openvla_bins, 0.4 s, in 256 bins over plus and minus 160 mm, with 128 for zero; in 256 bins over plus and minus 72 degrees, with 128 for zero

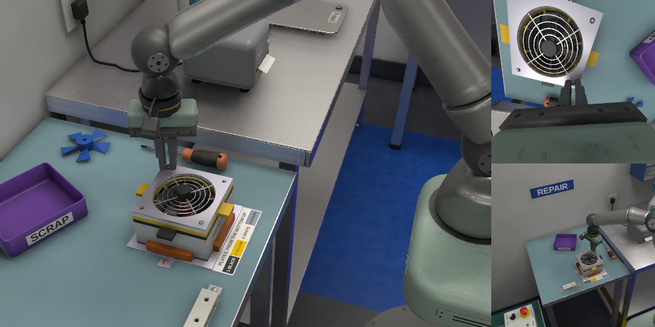R -138 -3 1066, 0 76 65, -100 1 -2, 7. Base. Camera 1586, 0 -76 -65

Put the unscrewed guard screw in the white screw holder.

128 128 128 128 63 73 0 128 128 128
